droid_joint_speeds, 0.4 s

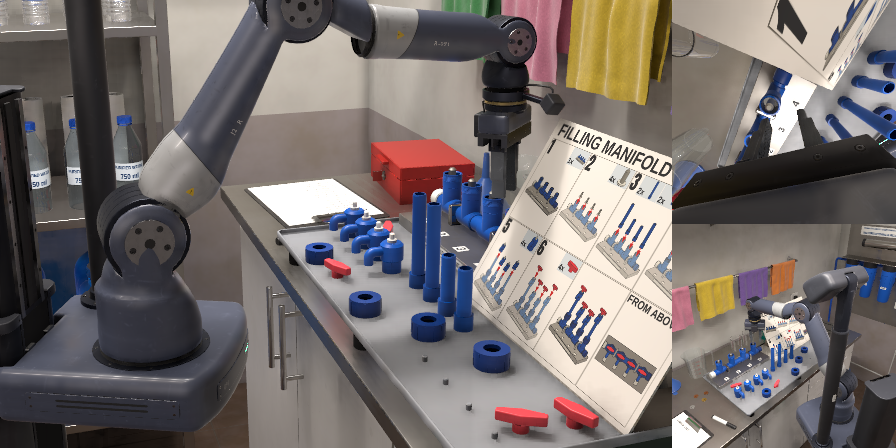R joints -27 41 55 -1 83 50, 557 249 194, 3 -1 -100, -38 -92 0, 38. Torso joints 532. Base. Camera 473 -1126 580, -12 94 -31, 99 13 -1

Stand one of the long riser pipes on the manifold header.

[-0.12, -0.71, 0.89, -0.21, -0.42, -0.26, 0.65, 0.000, 0.000, 0.000, 0.000]
